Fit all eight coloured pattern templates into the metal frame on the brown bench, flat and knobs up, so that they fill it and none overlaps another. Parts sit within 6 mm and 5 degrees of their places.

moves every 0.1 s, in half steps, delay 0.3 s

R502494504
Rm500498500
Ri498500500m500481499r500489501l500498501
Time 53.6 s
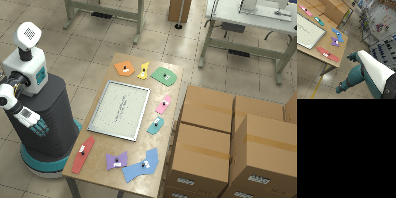C552 R384805437500600500594500466096t515488623i521606624m504606625r487607622l472604602e295801435

R503494503i496500500m500456485r500458494l502476507
Ri495500500m502445462r502436467l506446496
Rm502458456r503449447l507439468
Ri498500500m502482468r502476456l504462454
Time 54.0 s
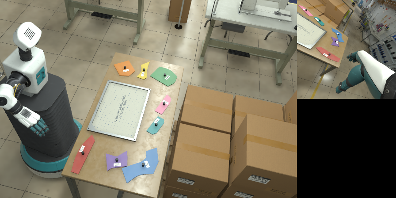C552 R384805437500600500594500466096t515488623i520606624m504594625r487600622l472602603e296802434

Rl502488463
Rm500499494l500500483
Rm500500496r500501495l501500494
R502488504r500500498e497492503
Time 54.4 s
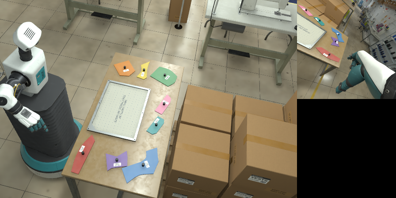C552 R384805437500600500594500466071t515488623i516604624m506544580r490540572l478538570e295802434

R500476506r500500498e488472508
R500462506r500500499e481450513
R500450506498500499500e473422522
R502440504e461386545
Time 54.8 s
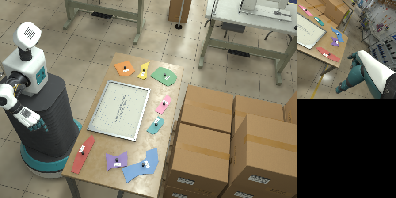C552 R384804437500600500594500466072t515488623i516605624m506544575r490540568l479539560e295801435

R503442505e469390545
R505452504e490434515
R506458502e498458499
R506458500e498458499
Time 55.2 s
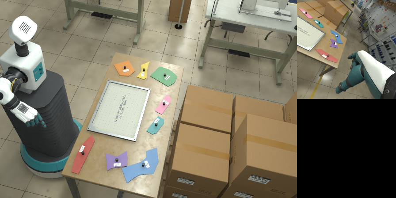C552 R383794437500600500594500466072t515488623i516605624m506544575r490540567l479539559e287782442

R504456501e497452503
R505454504e498448506
R505458504e498456499
R505458504e498456499
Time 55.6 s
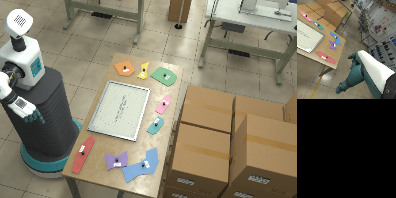C552 R384785437500600500594500467072t515488623i516605624m506544575r490540567l479539559e285767446

R506462502e501462496
R506464502500500500500e502470491
R504472501e508494473
R504486501e508508473
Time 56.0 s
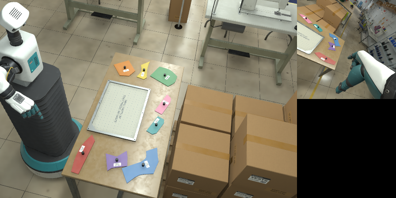C552 R384777438500600500594500466072t515488623i516605624m506544575r490540567l479539559e284754449

R506496502500500500500e505510486
Re503506497
hold
hold
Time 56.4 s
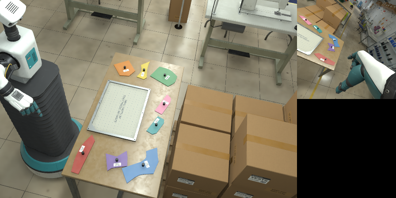C552 R384773437500600500594500466072t515488623i516605624m506544575r490540567l479539559e284750446

hold
B500500505
B501500514
B501500525
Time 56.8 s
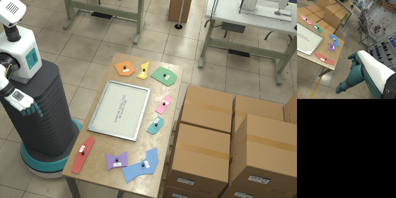C552 R384773438500600500594500466072t515488623i516605624m506544575r490540567l479539559e284750447

B501500536
B502500546
B503500555
B503501563
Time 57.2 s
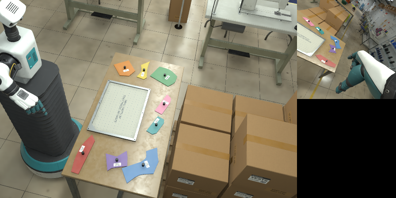C552 R390773440500600500596500471072t515488623i516605624m506544575r490540567l479539559e289750445

B503501569
B503500575
B503500578
B503501580
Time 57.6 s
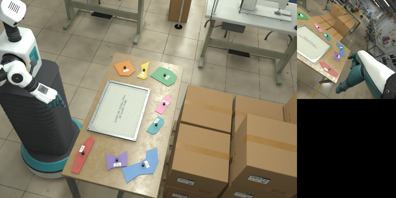C552 R410773451500600500599500488072t515488623i516605624m506544575r490540567l479539559e307750439

B504501581
B504500579
B503500576
B503500571
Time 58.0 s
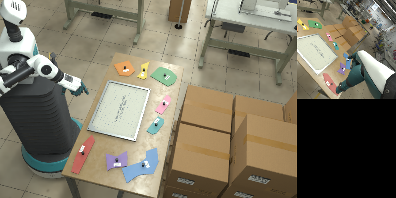C552 R433773471500600500599500512072t515488623i516605624m506544575r490540567l479539559e336749435

R500494503 B503500565
B502500557
B502501549
B502501539
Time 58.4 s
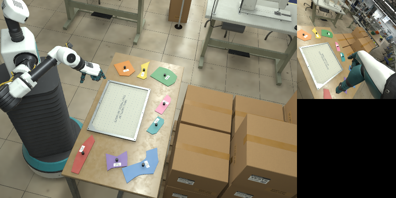C552 R451773495500600500594500533072t515488623i516605624m506544575r490540567l479539559e364749439

B501500529
B501500519
hold
hold
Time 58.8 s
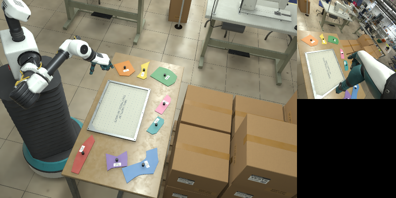C552 R459773512500600500589500546072t515488623i516605624m506544575r490540567l479539559e382749444

hold
hold
hold
hold
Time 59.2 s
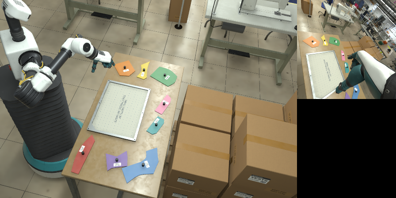C552 R460773514500600500588500548072t515488623i516605624m506544575r490540567l479539559e387750446

hold
R503496505
R513496506504502498500
R527496508510504498500
R542496510515504498500
R556500512521506497500
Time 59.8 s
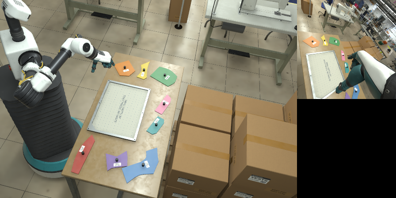C552 R460773514500600500588500548072t515488623i516605624m506544575r490540567l479539559e386749446

R567504511525508495500
R578508507530512497500
R588516505531514498500
R596526499534518498500
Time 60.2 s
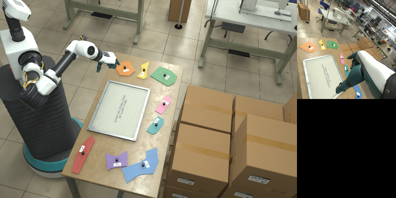C552 R468773516502599511589493544072t515488623i516605624m506544575r490540567l479539559e392755445

R599540493535520499500
R604556487536522502500e548590512
R604572482534526503500e532570515
R597588474531528504500
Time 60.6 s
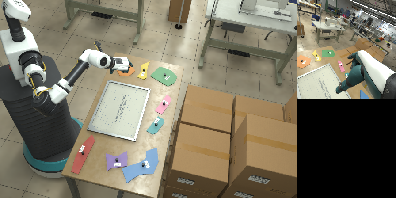C552 R487777516506594533593483532072t515488623i516605624m506544575r490540567l479539559e403769446

R587606473530528505500
R579616468527530508500
R566628467523530510500
R550634470519528509500
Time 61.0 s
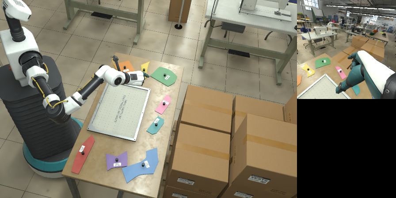C552 R509793513511583555598480510072t515488623i516606624m506544575r490540567l479539559e412788449

R533634471516526509500
R521626473513524509500
R510618477511522509500
R502602483508518509500
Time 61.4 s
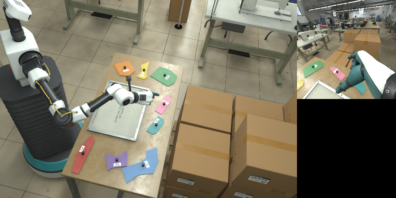C552 R524820506518573566598488487072t515488623i516606624m506544575r490540567l479539559e415809455

R498582487505514507500
R495560490503510505500
R494538495502506504500
R496514499
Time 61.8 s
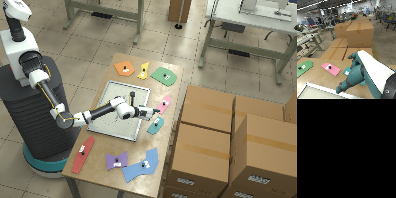C552 R527846501523568569596497471072t515488623i516606624m506544575r490540567l479539559e412823460

hold
hold
hold
hold
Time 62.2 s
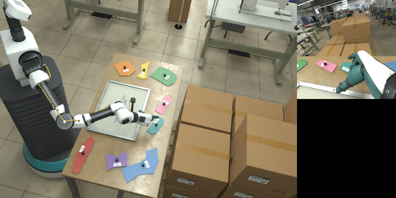C552 R527855499524568569594500466072t515488623i516606624m506544575r490540567l479539559e411828462

R497494503
R496492505
hold
R496494502
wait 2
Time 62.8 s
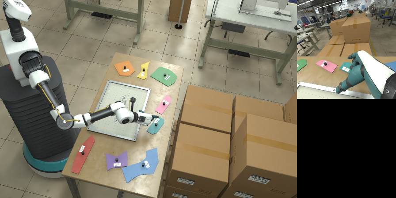C552 R527855500524568569594500466072t515488623i516606624m506544575r490540567l479539559e411828462

R500496500t500506502i500494502
R504496498t500512501i500489501
R511496496i500488501
R515494495t500511500i500489500
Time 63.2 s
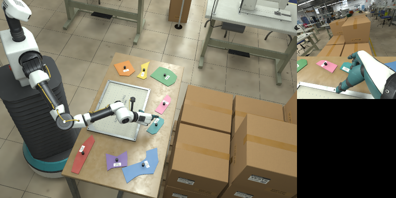C552 R527855500524568569594500466072t515488623i516606624m506544575r490540567l479539559e411827462

R519494493t500511500i500488500
R519496493t500512500i500488500
R519496493t500512500i500489500
R518496492t500511500i500489500
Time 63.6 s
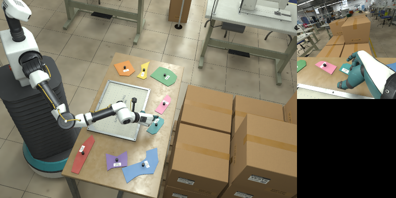C552 R529854499524568569594500467052t515500624i516592625m506544575r490540567l479539559e413828464

R518496492t500509500i500495500
R518498492t500502500i500496500
R519512493t500502500
R519528493i500497500r500500499
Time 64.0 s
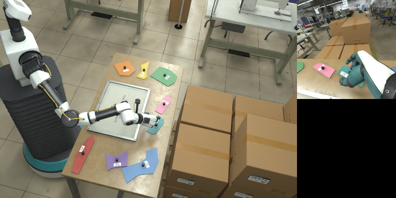C552 R534854497524568569594500467031t515515625i516577626m506544575r490540567l479539559e417829469

R514548496t500508499i500491499m500500498r500501498l500501499
R510556498t500503499i500497499m500500499r500500499l500501500
R504548498t499500500i499502500m500499500l500500501
R498534499t500497500m500500501
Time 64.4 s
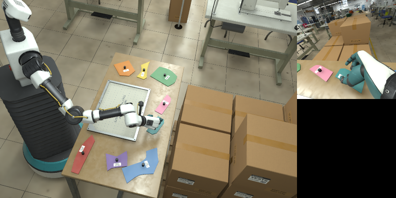C552 R539858495524568569594500467025t515519625i516574626m506544575r490540567l479539559e422829476

R496516499
R496504502
hold
R496496502
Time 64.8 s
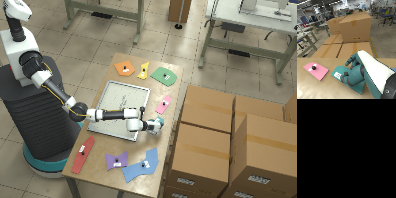C552 R541869494524568569594500467022t515521624i515572625m506543574r490540566l479539560e425831482

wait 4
R494494500
hold
hold
hold
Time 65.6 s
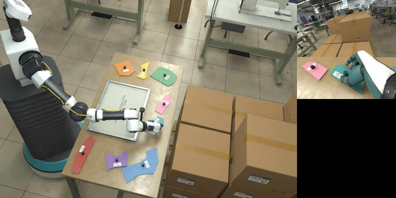C552 R541870494524568569594500467023t515520624i515573625m506544574r490540566l479539560e425831482

R494506500500502500500t500505500i500495500
R494518500
R493520502i500494500
R496514502500500497500t500503500i500494500
R496508502t500503501i500494500
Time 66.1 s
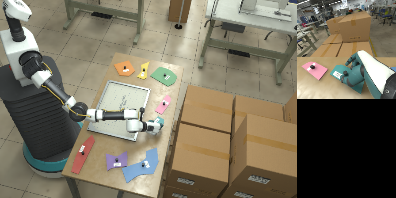C552 R541871494525568569594500466022t515521624i515573626m506544574r490540566l479539560e425831482

R496500502i500494500
Rt500504500i501494500
Rt500506500i501494500
Rt500506500i501494500
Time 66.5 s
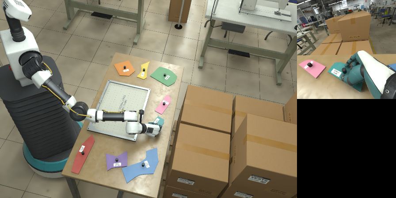C552 R540875494525568569594500466013t515526624i515565626m506544574r490540566l479539560e425832483

Rt499505500i500494500
Rt500503499i500496499
Rt500508498i501492497m500500498r500501499l500500498
Rt501513496i502488495m500500497r500500497l501500497
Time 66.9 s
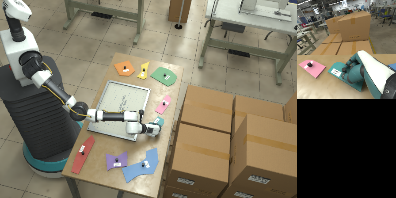C552 R540875494526568569594499466005t515531625i516559626m506544574r490540566l479539560e426832483

Rt501514495i502487495m500500497
Rm500500497r500500498l501500498
Rl501500498
Rl501499498
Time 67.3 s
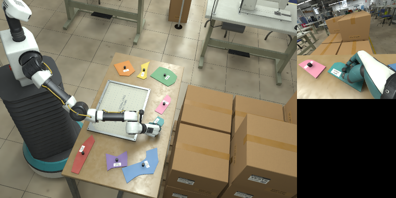C552 R540875494525568569594499466004t515531625i516557626m506544573r490540565l479539558e426832483

hold
hold
hold
hold
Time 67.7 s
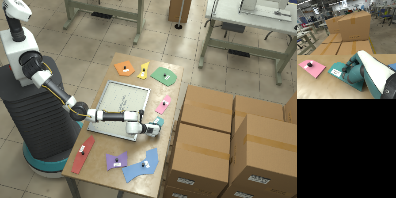C552 R540875494525568569594499466004t515532624i516557626m506544570r490540563l479539556e425832483

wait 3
R496478502
R495462503
R489444506
R478440513500498500500
R460448531500496500500
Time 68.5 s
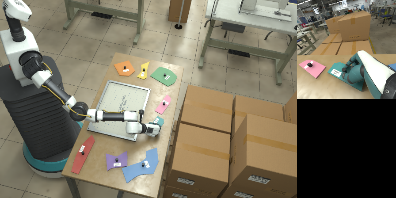C552 R541874494525568569594499466003t515532624i516557626m506544570r490540563l480538555e425832483

R441464549500494500500
R424478566502492501500
R413484575502490501500
R409488580501488498500
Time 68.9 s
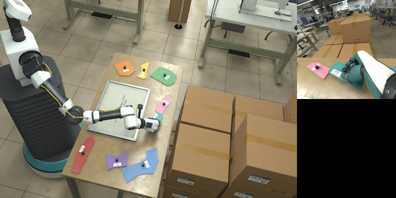C552 R537864497525568569594499467003t515532624i516557626m506544570r490540563l480538555e419832475

R408488581501488498500
R409492580502488501500
R409494580502488501500
R410496578502488501500
